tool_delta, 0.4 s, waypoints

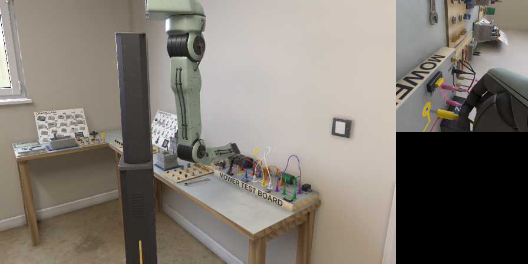R 247 574 1588, 68 54 49, -59 0 81, 0, tips 22 49 128, 25 62 131, 8 54 75, -14 52 67. Base. Camera 671, 0 23 97, 100 0 0

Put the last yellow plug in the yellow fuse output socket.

R500505508500500500500t503511494i502489493m500500499r500500499 B500500500
